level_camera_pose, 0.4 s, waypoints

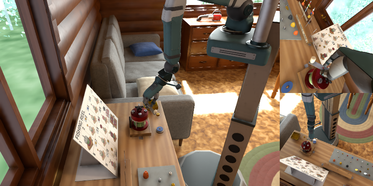R 40 644 875, -10 99 12, -86 -2 -51, 4, tips 15 33 124, 16 58 125, 7 45 63. Base. Camera 839, -1 54 84, 100 1 0
R510661469490599512414498449004t500500500i500500500m500500500 B500500500

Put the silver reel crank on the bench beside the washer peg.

R519670460480596518431499428000t502517494i503483493m500500501
